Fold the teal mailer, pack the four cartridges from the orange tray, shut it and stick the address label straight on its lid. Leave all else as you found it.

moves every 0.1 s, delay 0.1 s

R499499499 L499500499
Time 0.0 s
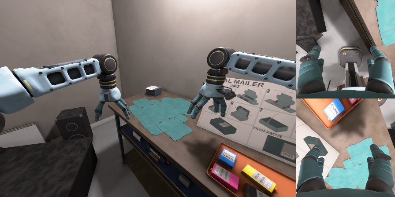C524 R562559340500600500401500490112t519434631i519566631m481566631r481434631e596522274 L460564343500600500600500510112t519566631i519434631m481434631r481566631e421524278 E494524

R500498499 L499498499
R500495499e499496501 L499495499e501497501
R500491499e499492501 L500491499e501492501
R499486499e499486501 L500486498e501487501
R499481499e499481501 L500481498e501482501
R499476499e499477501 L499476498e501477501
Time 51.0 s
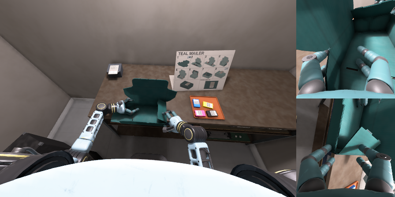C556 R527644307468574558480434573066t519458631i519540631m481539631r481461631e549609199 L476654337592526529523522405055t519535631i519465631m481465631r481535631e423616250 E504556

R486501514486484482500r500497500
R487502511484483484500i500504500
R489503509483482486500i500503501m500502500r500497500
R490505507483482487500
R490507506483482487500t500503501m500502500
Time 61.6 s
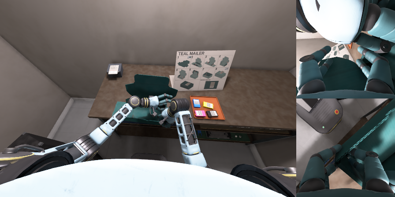C557 R524656307477597500435484574003t520484628i519503623m481514628r481489626e549618234 L531634329595528515472596495063t519536631i519458631m481458631r481537631e432615261 E504556

Lt499521498r500520499
Rm500481490r500514495 Lt499521498r500521498
Lt499522498r500521498
L502510500t500522497r500522498
Lt500522497r500522497
R501504499500499501500 L501511500500499500500t500523497r500522497
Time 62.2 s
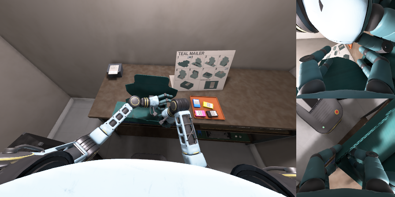C557 R524656307477597500435485574003t520484628i519503623m481514629r481489626e549618234 L531634330595528516472596495066t519539631i519458631m481458631r481539631e432615261 E504556

R501504499500497501500 L499511500500497499500r500523497
R501504499500495501500 L497511500500495499500t499523496
R501504499499494501500 L496511500500494500500r500523497
R501504499499495500500 L496511500500495500500
R501504499499496500500t498504498i500494497m500480489 L496511500500496501500t500523496r500523496
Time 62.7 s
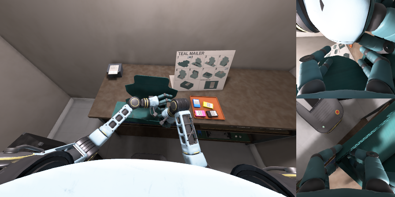C557 R524656307477597500432484571003t520485628i519504623m481514628r481489626e549618234 L530634330594527520473596494068t518541631i519458631m481458631r481541631e432615259 E504556

R501504499500497500500 L496513500r500523496
L497515500500498501500t500524496
L497516500r500524496
Ri500495499m500481490r500513495 L497517500
Lt500525495r500524495
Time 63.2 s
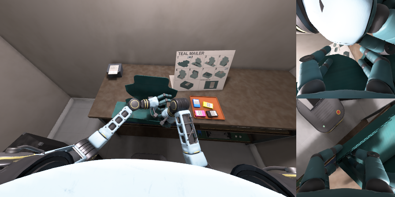C557 R524656307477597499430484569004t520486628i519506623m481514628r481489626e550618235 L530634330594527523474596493067t519541631i519458631m481458631r481541631e431616258 E504556

L498517500r500525495
Lt500527495r500526495
Lt500528495r500527495
Lt500530495r500528495
Lt500530494r500529495
Lt500531494r500529494
Rt499503499 Lt500532494r500530494
R500501502500500500500 Lt500532493
Lt499533493r500531494
Ri500491497m500480490 Lt499534493
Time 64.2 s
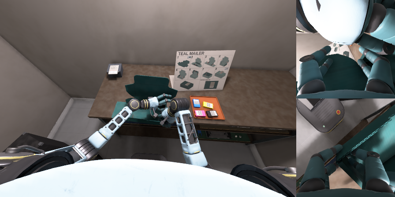C556 R524656307477597499430484570004t520485628i519506623m481514628r481489626e550618235 L530634330594526524475596493066t519539631i519458631m481458631r481540631e432616258 E504556

Lr500532493
R500501502500500500500 Lt500534492
Lt500534492r500532493
hold
Lt499534492r500533492
Lt499535492
Rt498503498i500494497m500482490
Rt498503499m500483491r500512495 L498515500r500533492
R501502502502499499500t499502499i500495498 Lr500533492
R501502501507499497500t499503499i500494498 Lr500533492
R501503501508499496500 Lr500533492
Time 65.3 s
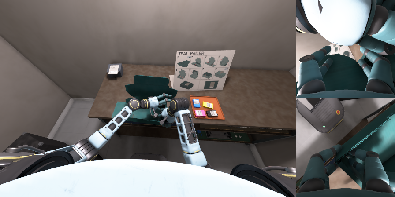C556 R524656307477597499430484570004t520484629i519505623m481513629r481488627e550618235 L530633330594526524475597493068t519542631i519458631m481458631r481542631e431616258 E504556

R501503501507500496500
Ri500496498m500483490r500513494
R501503502
R500501502500500500500 L501501502500500500500t500532492
Ri500494498m500482490r500514494
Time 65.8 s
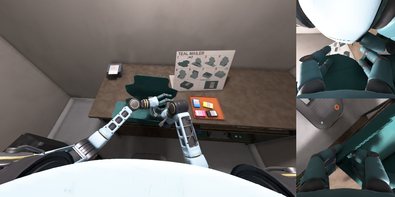C556 R524656307481598505430482569004t520485628i519505623m481513628r481488627e550618232 L530633330594526524475597493069t519542632i519458631m481458631r481543631e432616258 E504556

hold
Lt500525492r500526493
L497510501t500520493r500522494
Rt498502499i500497500m500483491r500513494 Lt500516496i500502500m500502500r500514497
Rt498497501i500504503m500490495r500506498 L497511501t500493501i500514499m500515499r500486502
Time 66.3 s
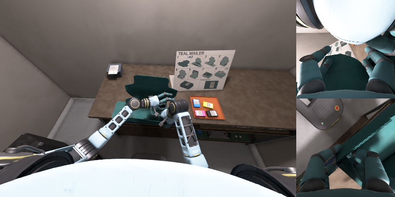C557 R523656307480598504430483570004t520484629i519504623m481513628r481488627e550618232 L530631330594525524476597493079t519553630i519458631m481458631r481553630e432616258 E504556

Rt499494502i500509505m501495497r501501500 Lt500481501i500526496m500526496r500470500
Rt499493502i500512506m500500499r500498501 Lt500476499i500530494m500530494r500463496
Rt499494501i500512504m500504500r500495502 Lt500500499i500489501m500488501r500501500
Ri500511503m500505501r500494502 Lt500507500i500479502m500479502
Rt500501500i500505502m500502502r500497502 Lr500519501
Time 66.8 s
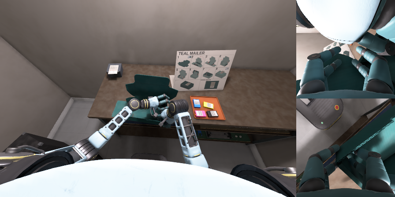C557 R523656307480598505430483569021t519477630i519514628m481515628r481486628e550618231 L530634330594526524475597493035t519532631i519481628m481481628r481524630e431616256 E504556

R500500498500500500500t500503500i500501502m500499502r500500502
Ri500500501m500499501r500500501
Rt500503500i500499501m500499501r500501501 Lt500503500
Rt500503501i500497501m500497501r500503501
Rt500503501 L500500499
Rt500504500i500496500m500496500r500504500 Lt500504499
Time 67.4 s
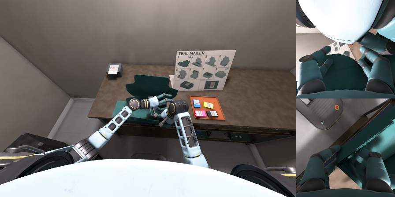C557 R523656307480598505430483569021t518481631i519518631m481516631r481484631e550618231 L530633330594526524475597493068t519541631i519458631m481458631r481542631e431616256 E504556

Rt500505500i500495500m500501500r500505500
Rt500496500i500505500m500507500r500493500 L500499499
Rm500508499r500491500 L497492498t500504500
Rt500500499i500495500m500500499r500499500 L492485497500499501500t500504500
R500499499t500501500i500495500m500499500r500501500 L480480497500494504500
Rt500501500i500495500m500501500r500501500 L467478495500488508500t500499500
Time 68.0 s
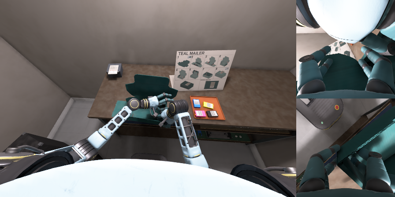C557 R523656306480598505430483569023t518480631i519519631m481521631r481480631e550618231 L529632329593526524475596493071t519545631i519458631m481458631r481542631e430616256 E504556

R499499497t500499500i500495500m500502500 L456474494496481512500t500498500e476501471
R498500496501499501500i500495500 L448470493491475515500i500502500m500501500r500499500e486502465
R498500495t500499500i500495500 L444468495484471516500t500498500i500501500m500500501e499504468
R499500495501498502500t500503499i500496498m500496499r500505498 L440469497477468515500i500502500m500502500
Rt500507498i500491495m500489497r500512496 L435475498470469512500t500498500i500501500m500501500
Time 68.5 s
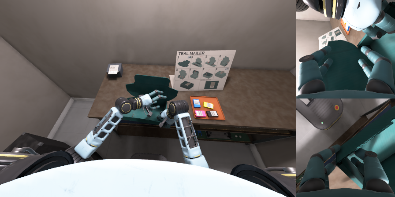C557 R523656306480598505430482569015t518480631i519511631m481521631r481481631e551618230 L513622328581543541463590479069t519544631i519458631m481458631r481542631e423616246 E504556

Rt500509497i500489494m500488496r500513495 L431482498464471507500i500502500r500499500
Ri500489494m500489496r500511496 L428493499462477502500t500498500i500501500
R499500499t500508497i500488494m500489496r500510496 L427503499462482497500i500502500m500501500r500499500e493498510
Rt500509497i500487494m500487495r500512496 L427513501464488493500i500501500r500499500e490497507
L429520502466492489500t500499500i500501500r500499500
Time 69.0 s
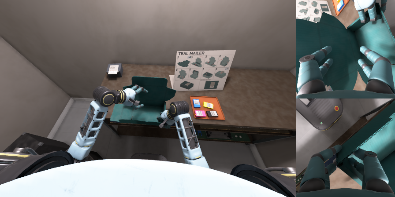C557 R523656305478598505429481568008t519484630i519508629m481515629r481487629e551618229 L486616327560569540471566431066t519541631i519460631m481459631r481541631e423616246 E504556

L432528504469496486500t500499500m500501500r500498500
Rr500511495 L435534506471498484500i500501500m500501500r500499500
Rm500487495 L439542509473499482500t500495500i500507500m500507500r500493500
L444547513474500481500t500499500i500501500m500501500r500499500
L453554517475500480500t500495500i500507500m500507500r500493500
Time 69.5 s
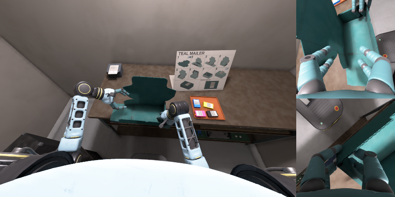C557 R523656305479598505429481568007t519485630i519508629m481515629r481488629e551618229 L460628329571569515485535407062t519539631i519461631m481461631r481539631e418614249 E504556

L463558521477500480500t500500501i500499500m500499500r500501500
L477556523479499480500
L489551524481498481500t500501500m500498500r500502500
L498538519485498486500
hold
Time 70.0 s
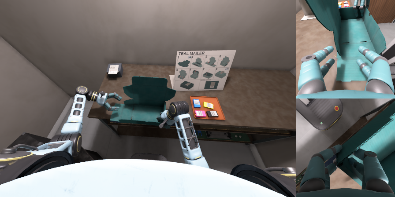C557 R523656305479598505429481568007t519485630i519507629m481515629r481488629e551618229 L446649337588547495491507401058t519538631i519463631m481463631r481537631e417608266 E504556

R501499499500500500500 L503509504
hold
hold
L501500499500500500500
R501500499
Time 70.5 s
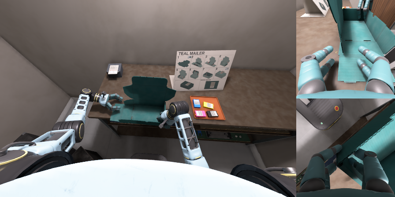C557 R523656305479598505429481568007t519485630i519507629m481515629r481488629e551618229 L447654340591541493492500400059t519537631i519463631m481463631r481537631e418604276 E504556

Ri500488495m500486494
hold
L501499499
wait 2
R501499497
R501498496
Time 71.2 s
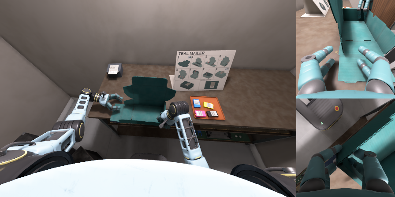C557 R523656305479598505429481568007t519484630i519507630m481515629r481488629e551618229 L447654340591540493492500400059t519537631i519463631m481463631r481537631e418603276 E504556

hold
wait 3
Rt500505499i500494498m500492497r500506498
Rt500501500i500499500m500499500r500501500
Rt500498500i500502500m500502500r500498500
Rt500496500i500504500m500504500r500496500
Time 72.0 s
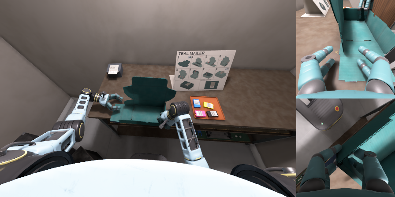C557 R523655304479598505429481568008t519484630i519508630m481515630r481487630e551618228 L447654340591540493492500400059t519537631i519463631m481463631r481537631e418603276 E504556

Rt500490500i500515500m500510500r500489500
Rt500487501i500521500m500514501r500485501
Rt499491501m500510501r500488501
Rt499497501i500509501m500505501r500494501
hold
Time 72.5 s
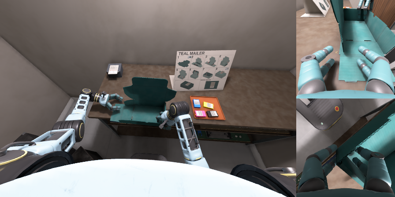C557 R523655304479598505429481568038t519471631i519526630m481527630r481474630e551618228 L447654340591540493492500400059t519537631i519463631m481463631r481537631e418603276 E504556

Rt500501500
R500497499497502498500
R499491499492505493500
R499481498494507492500r500499500
R500469498504507496500
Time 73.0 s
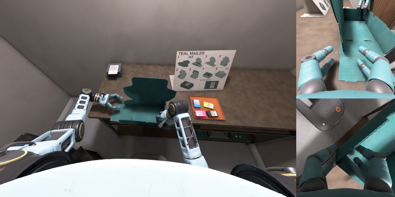C557 R523654304482598502430486570040t518472631i519529631m481528631r481472631e550618230 L447654340591541493492500400059t519537631i519463631m481463631r481537631e418603276 E504556

R502466497517501505500
R506475494526492514500
R511485493531483521500
R515492492532477524500
R519494493531474526500e540486447
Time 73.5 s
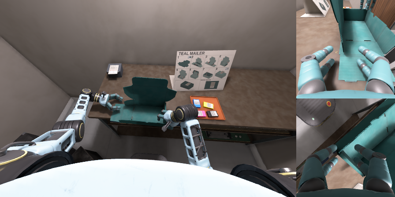C557 R524645303470592523430462560040t518472631i519528631m481528631r481472631e554618221 L447654340591540493492500400059t519537631i519463631m481463631r481537631e418603276 E504556

R521493495530473526500e540485459
R523492498530472526500i500499500m500499500r500501500e539487475
R524489503529471526500e537493494
R520484514526471523500t500502500i500496499m500497500r500503500
R511476529521470518500t500506499i500491498m500492499r500508499
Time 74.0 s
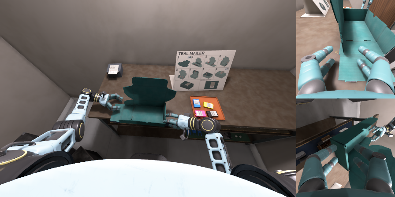C557 R530641303430563535436424510040t518472631i519528631m481528631r481472631e569613207 L447654340591540493492500400059t519537631i519463631m481463631r481537631e418603276 E504556

R495471543512474508500t500502500i500497500m500498500r500502500
R477470551501482494500i500501500m500501500
R462474549490492480500m500502501
R454481541481502470500e490496589
R451494528478508466500i500501500
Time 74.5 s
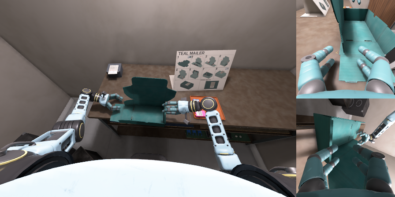C557 R524632318422560518438423488035t518474631i519525631m481525631r481475631e577615231 L447654340591541493492500400059t519537631i519463631m481463631r481537631e418603276 E504556

R452513513478511468500
R458530501482510477500t500501500i500499500
R466543493489506489500
R474548490496501500500
R480548491501497507500
